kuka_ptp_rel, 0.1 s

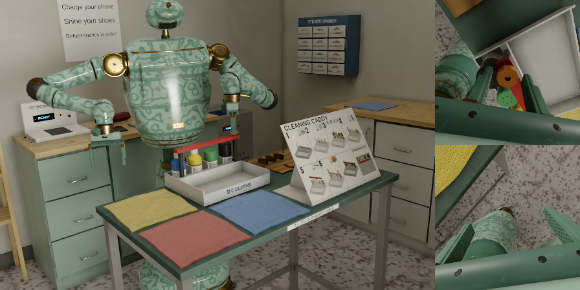R joints 13 81 -45 140 72 -87 103, 273 -332 114, 16 -4 -99, -29 -96 0, 110. L joints 42 36 -46 128 135 -165 -152, 350 178 195, 2 1 -100, 91 -41 1, 45. Torso joints 414. Base. Camera 1879 -486 610, -90 35 -27, 37 93 -5

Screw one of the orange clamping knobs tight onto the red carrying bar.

L: PTP_REL {A1 0.36, A2 0.29, A3 -0.41, A4 0.04, A5 -0.84, A6 1.25, A7 2.33}
